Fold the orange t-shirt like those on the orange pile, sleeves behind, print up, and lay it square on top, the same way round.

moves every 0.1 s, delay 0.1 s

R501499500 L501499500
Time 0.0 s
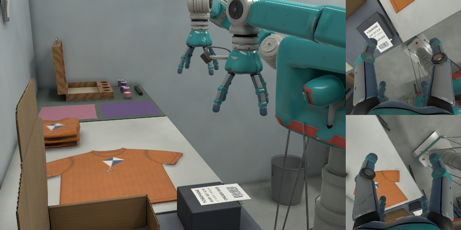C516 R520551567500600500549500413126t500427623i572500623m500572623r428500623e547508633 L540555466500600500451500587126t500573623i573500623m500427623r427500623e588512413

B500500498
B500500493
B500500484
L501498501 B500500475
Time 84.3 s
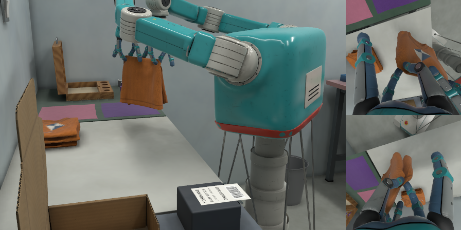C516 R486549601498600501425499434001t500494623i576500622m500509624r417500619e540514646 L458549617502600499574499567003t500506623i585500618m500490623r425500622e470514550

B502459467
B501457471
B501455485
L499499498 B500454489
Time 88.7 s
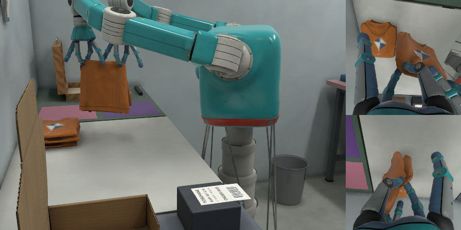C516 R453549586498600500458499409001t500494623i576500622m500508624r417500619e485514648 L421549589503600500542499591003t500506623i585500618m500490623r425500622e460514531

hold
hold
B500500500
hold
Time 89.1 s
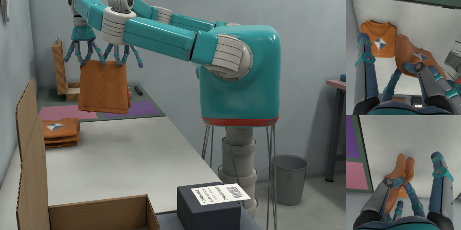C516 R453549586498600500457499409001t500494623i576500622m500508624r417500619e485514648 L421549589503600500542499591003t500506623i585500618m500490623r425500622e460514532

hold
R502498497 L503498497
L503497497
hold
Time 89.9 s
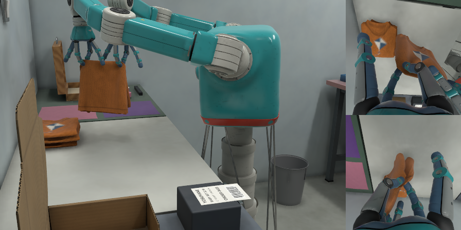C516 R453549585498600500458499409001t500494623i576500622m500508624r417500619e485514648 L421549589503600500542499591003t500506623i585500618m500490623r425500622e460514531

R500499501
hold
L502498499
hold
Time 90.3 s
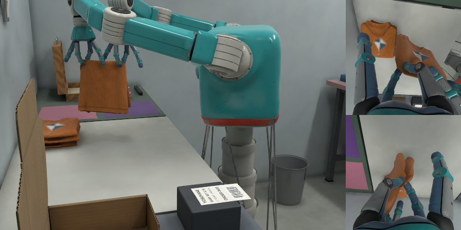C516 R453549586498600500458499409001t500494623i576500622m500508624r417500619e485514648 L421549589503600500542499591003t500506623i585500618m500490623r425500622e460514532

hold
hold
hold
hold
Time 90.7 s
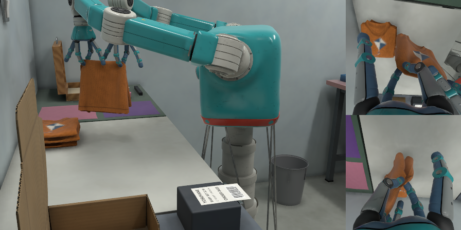C516 R453549586498600500458499409001t500494623i576500622m500508624r417500619e485514648 L422549589503600500542499591003t500506623i585500618m500490623r425500622e460514531

hold
hold
hold
hold
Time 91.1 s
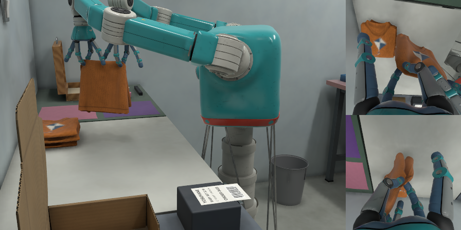C516 R453549586498600500458499409001t500494623i576500622m500508624r417500619e485514648 L422549589503600500542499591003t500506623i585500618m500490623r425500622e460514531

hold
hold
hold
hold
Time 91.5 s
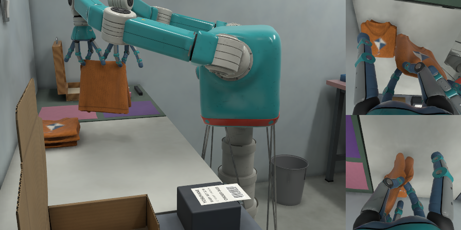C516 R453549586498600500458499409001t500494623i576500622m500508624r417500619e485514648 L422549589503600500542499591003t500506623i585500618m500490623r425500622e460514531

hold
hold
hold
hold
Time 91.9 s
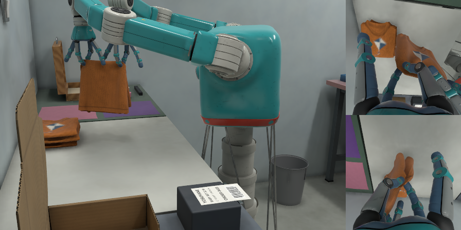C516 R453549586498600500458499409001t500494623i576500622m500508624r417500619e485514648 L422549589503600500542499591003t500506623i585500618m500490623r425500622e460514531

hold
hold
hold
hold
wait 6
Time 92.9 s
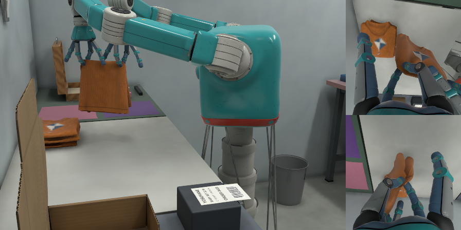C516 R453549586498600500458499409001t500494623i576500622m500508624r417500619e485514648 L422549589503600500542499591003t500506623i585500618m500490623r425500622e460514531

hold
hold
hold
hold
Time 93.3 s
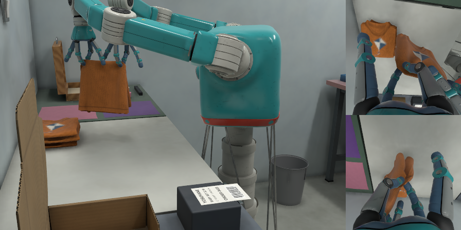C516 R453549586498600500458499409001t500494623i576500622m500508624r417500619e485514648 L422549589503600500542499591003t500506623i585500618m500490623r425500622e460514531

hold
hold
hold
hold
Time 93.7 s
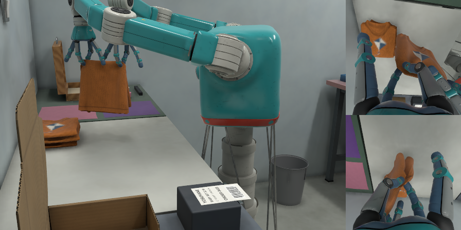C516 R453549586498600500458499409001t500494623i576500622m500508624r417500619e485514648 L422549589503600500542499591003t500506623i585500618m500490623r425500622e460514531

hold
hold
hold
hold
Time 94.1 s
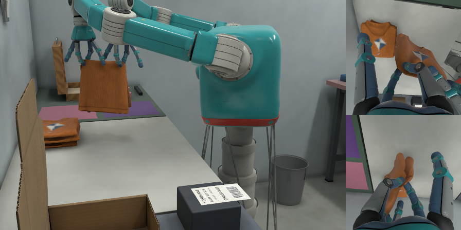C516 R453549586498600500458499409001t500494623i576500622m500508624r417500619e485514648 L422549589503600500542499591003t500506623i585500618m500490623r425500622e460514531

hold
hold
hold
hold
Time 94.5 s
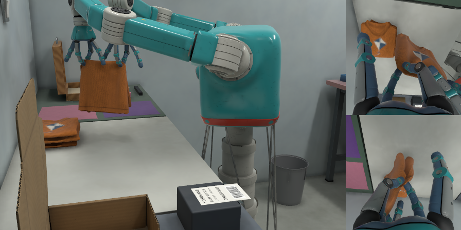C516 R453549586498600500458499409001t500494623i576500622m500508624r417500619e485514648 L422549589503600500542499591003t500506623i585500618m500490623r425500622e460514531

hold
hold
hold
hold
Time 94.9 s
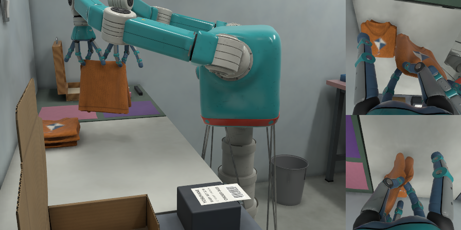C516 R453549586498600500458499409001t500494623i576500622m500508624r417500619e485514648 L422549589503600500542499591003t500506623i585500618m500490623r425500622e460514531

hold
hold
hold
hold
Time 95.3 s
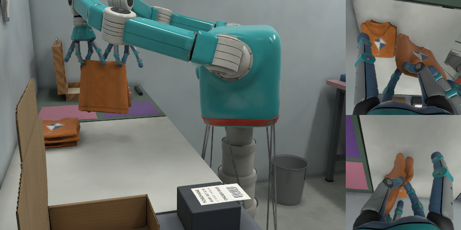C516 R453549586498600500458499409001t500494623i576500622m500508624r417500619e485514648 L422549589503600500542499591003t500506623i585500618m500490623r425500622e460514531

hold
hold
hold
hold
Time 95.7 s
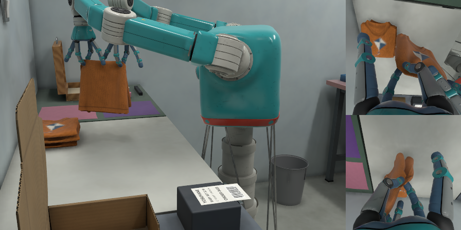C516 R453549586498600500458499409001t500494623i576500622m500508624r417500619e485514648 L422549589503600500542499591003t500506623i585500618m500490623r425500622e460514531

hold
hold
hold
hold
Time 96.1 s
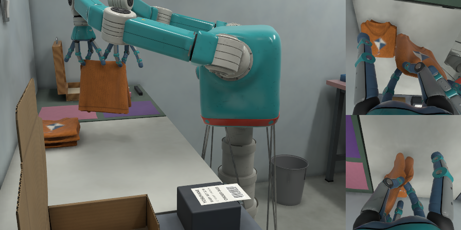C516 R453549586498600500458499409001t500494623i576500622m500508624r417500619e485514648 L422549589503600500542499591003t500506623i585500618m500490623r425500622e460514531

hold
hold
hold
hold
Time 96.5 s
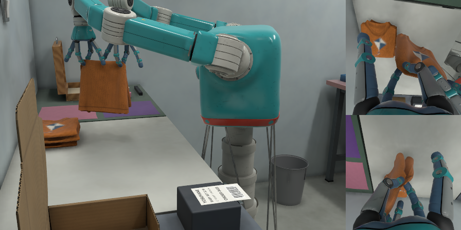C516 R453549586498600500458499409001t500494623i576500622m500508624r417500619e485514648 L422549589503600500542499591003t500506623i585500618m500490623r425500622e460514531

hold
hold
hold
hold
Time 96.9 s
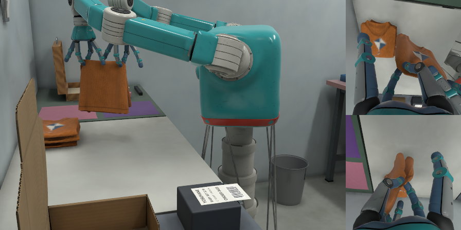C516 R453549586498600500458499409001t500494623i576500622m500508624r417500619e485514648 L422549589503600500542499591003t500506623i585500618m500490623r425500622e460514531

hold
hold
hold
hold
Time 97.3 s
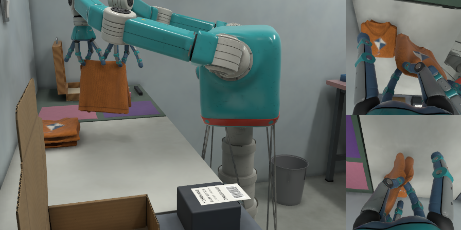C516 R453549586498600500458499409001t500494623i576500622m500508624r417500619e485514648 L422549589503600500542499591003t500506623i585500618m500490623r425500622e460514531

hold
hold
hold
hold
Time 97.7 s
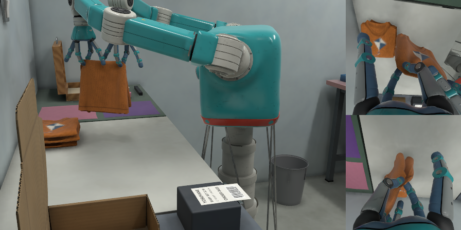C516 R453549586498600500458499409001t500494623i576500622m500508624r417500619e485514648 L422549589503600500542499591003t500506623i585500618m500490623r425500622e460514531

hold
hold
hold
hold
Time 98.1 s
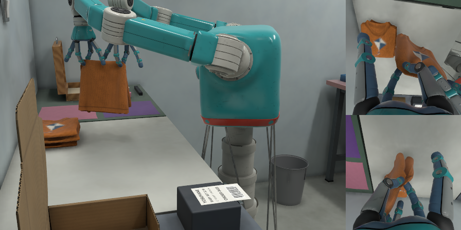C516 R453549586498600500458499409001t500494623i576500622m500508624r417500619e485514648 L422549589503600500542499591003t500506623i585500618m500490623r425500622e460514531

hold
hold
hold
hold
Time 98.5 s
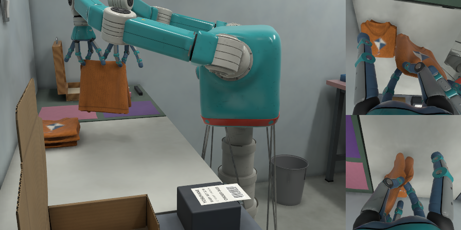C516 R453549586498600500458499409001t500494623i576500622m500508624r417500619e485514648 L422549589503600500542499591003t500506623i585500618m500490623r425500622e460514531

hold
hold
hold
hold
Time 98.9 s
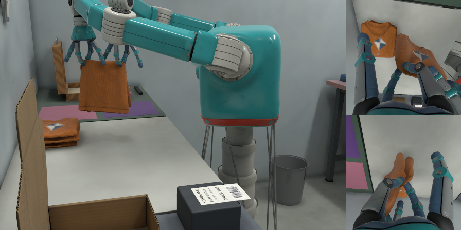C516 R453549586498600500458499409001t500494623i576500622m500508624r417500619e485514648 L422549589503600500542499591003t500506623i585500618m500490623r425500622e460514531

hold
hold
hold
hold
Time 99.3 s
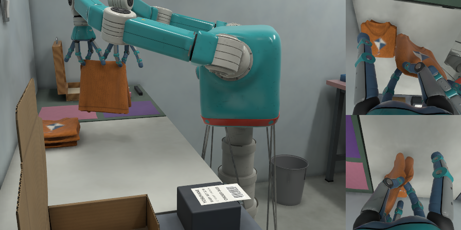C516 R453549586498600500458499409001t500494623i576500622m500508624r417500619e485514648 L422549589503600500542499591003t500506623i585500618m500490623r425500622e460514531

hold
hold
hold
hold
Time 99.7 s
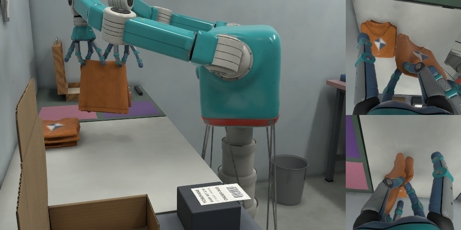C516 R453549586498600500458499409001t500494623i576500622m500508624r417500619e485514648 L422549589503600500542499591003t500506623i585500618m500490623r425500622e460514531

hold
hold
hold
hold
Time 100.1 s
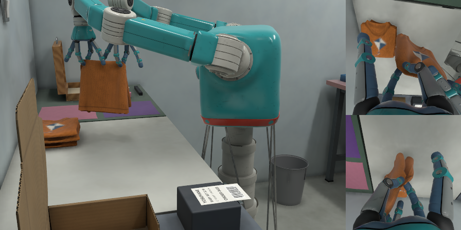C516 R453549586498600500457499409001t500494623i576500622m500508624r417500619e485514648 L422549589503600500542499591003t500506623i585500618m500490623r425500622e460514531

hold
hold
hold
hold
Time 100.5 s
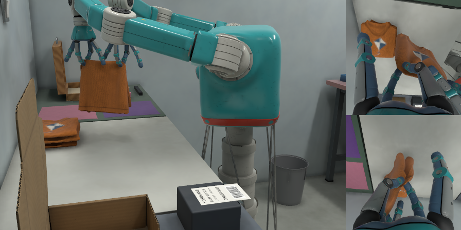C516 R453549586498600500457499409001t500494623i576500622m500508624r417500619e485514648 L422549589503600500542499591003t500506623i585500618m500490623r425500622e460514531

hold
hold
hold
hold
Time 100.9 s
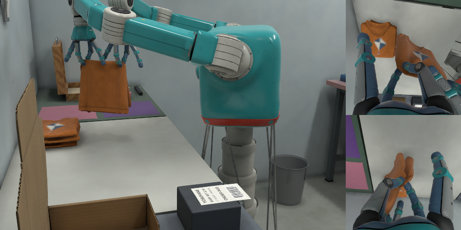C516 R453549586498600500457499409001t500494623i576500622m500508624r417500619e485514648 L422549589503600500542499591003t500506623i585500618m500490623r425500622e460514531

hold
hold
hold
hold
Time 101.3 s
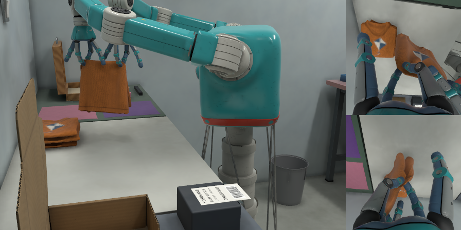C516 R453549586498600500457499409001t500494623i576500622m500508624r417500619e485514648 L422549589503600500542499591003t500506623i585500618m500490623r425500622e460514531

hold
hold
hold
hold
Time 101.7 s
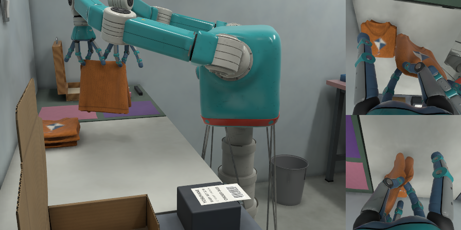C516 R453549586498600500457499409001t500494623i576500622m500508624r417500619e485514648 L422549589503600500542499591003t500506623i585500618m500490623r425500622e460514531

hold
hold
hold
hold
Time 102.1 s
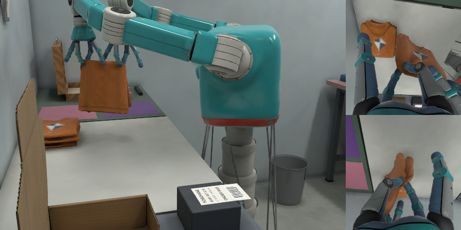C516 R453549586498600500457499409001t500494623i576500622m500508624r417500619e485514648 L422549589503600500542499591003t500506623i585500618m500490623r425500622e460514531

hold
hold
hold
hold
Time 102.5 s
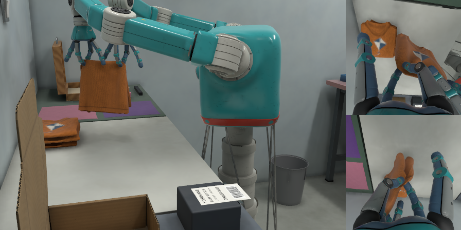C516 R453549586498600500457499409001t500494623i576500622m500508624r417500619e485514648 L422549589503600500542499591003t500506623i585500618m500490623r425500622e460514531

hold
hold
hold
hold
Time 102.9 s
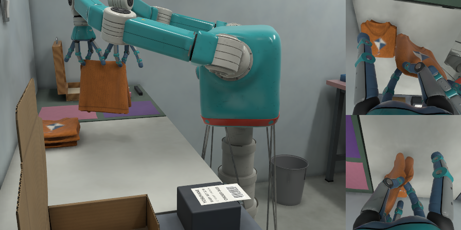C516 R453549586498600500457499409001t500494623i576500622m500508624r417500619e485514648 L422549589503600500542499591003t500506623i585500618m500490623r425500622e460514531

hold
hold
hold
hold
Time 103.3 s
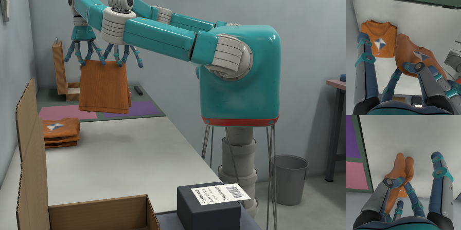C516 R453549586498600500457499409001t500494623i576500622m500508624r417500619e485514648 L422549589503600500542499591003t500506623i585500618m500490623r425500622e460514531

hold
hold
hold
hold
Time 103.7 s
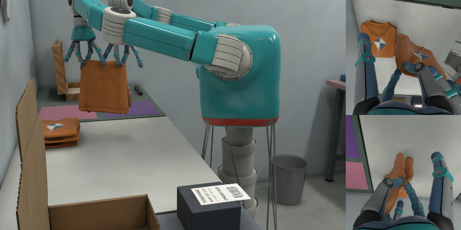C516 R453549586498600500457499409001t500494623i576500622m500508624r417500619e485514648 L422549589503600500542499591003t500506623i585500618m500490623r425500622e460514531

hold
hold
hold
hold
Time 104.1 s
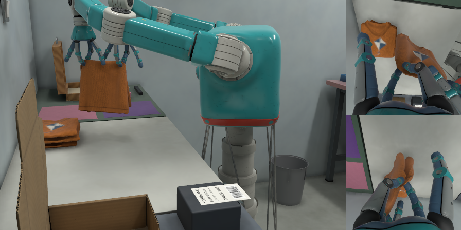C516 R453549586498600500457499409001t500494623i576500622m500508624r417500619e485514648 L422549589503600500542499591003t500506623i585500618m500490623r425500622e460514531

hold
hold
hold
hold
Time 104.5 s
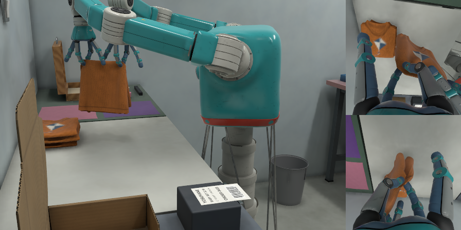C516 R453549586498600500457499409001t500494623i576500622m500508624r417500619e485514648 L422549589503600500542499591003t500506623i585500618m500490623r425500622e460514531

hold
hold
hold
hold
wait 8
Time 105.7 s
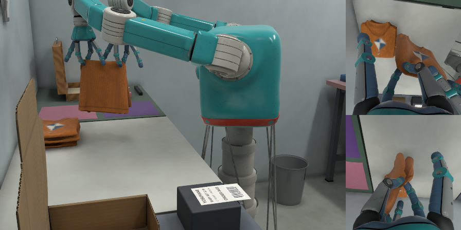C516 R453549586498600500457499409001t500494623i576500622m500508624r417500619e485514648 L422549589503600500542499591003t500506623i585500618m500490623r425500622e460514531

hold
hold
hold
hold
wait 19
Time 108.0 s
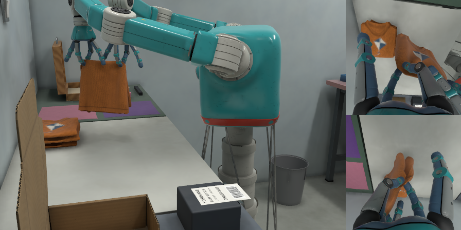C516 R453549586498600500457499409001t500494623i576500622m500508624r417500619e485514648 L422549589503600500542499591003t500506622i585500618m500490623r425500622e460514531

hold
hold
hold
hold
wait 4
